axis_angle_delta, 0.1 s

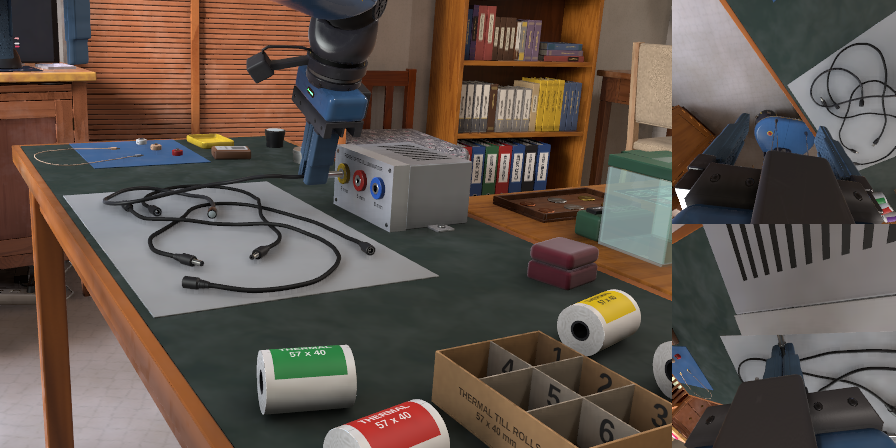R 693 -204 50, 24 24 -94, -67 -66 -34, 6. L 595 109 180, 0 0 -100, 0 -100 0, 94. Camera -207 -505 251, 92 28 -27, 30 -95 4

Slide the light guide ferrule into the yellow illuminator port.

right position: -0.2 0.0 -0.1; rotation: 0.06 -0.78 0.62 0.3; gripper: 0.0
left position: 0.0 0.1 0.0
